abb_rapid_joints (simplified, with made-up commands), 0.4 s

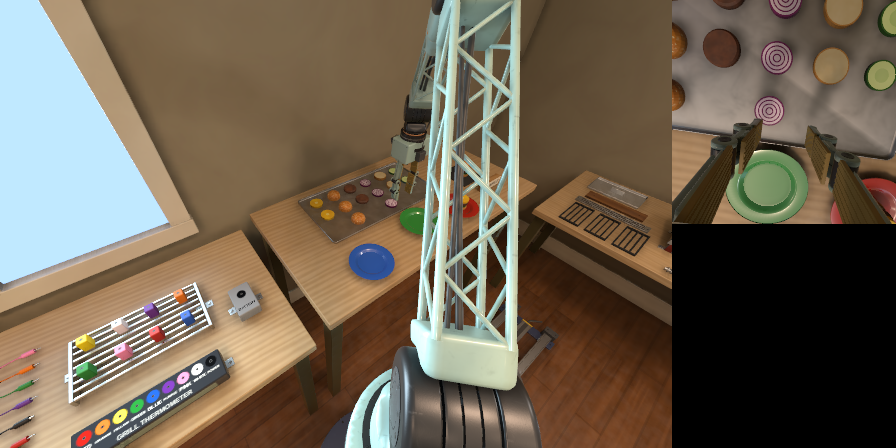R joints 44 48 93 -1 38 -43, 636 -586 77, -1 -1 -100, 0 -100 1, 67. Torso joints 212. Camera 48 163 765, 59 -41 -69, -57 -82 0
MoveAbsJ [43.8,48.4,93.5,-1.1,37.9,-42.9], v10, fine, tool0;
g_MoveTo 66.8;
Set_torso [211.5];

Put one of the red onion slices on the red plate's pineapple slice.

MoveAbsJ [42.1,48.5,93.8,0.1,37.6,-42.2], v80, fine, tool0;
